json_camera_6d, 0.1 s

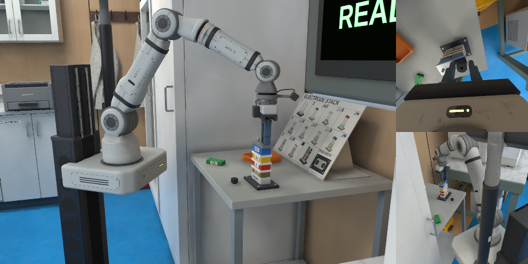R 223 26 1127, 1 98 21, 0 21 -98, 32. Base. Camera 430, -2 -98 -21
{"arm": {"position": [0.223, 0.026, 1.127], "rotation": [1.000, -0.009, 0.001, 0.003, 0.212, -0.977], "gripper": 0.032}, "base": [0.000, 0.000, 0.000]}

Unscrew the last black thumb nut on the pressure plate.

{"arm": {"position": [0.222, 0.026, 1.127], "rotation": [0.993, 0.018, -0.118, -0.119, 0.212, -0.970], "gripper": 0.015}, "base": [0.000, 0.000, 0.000]}
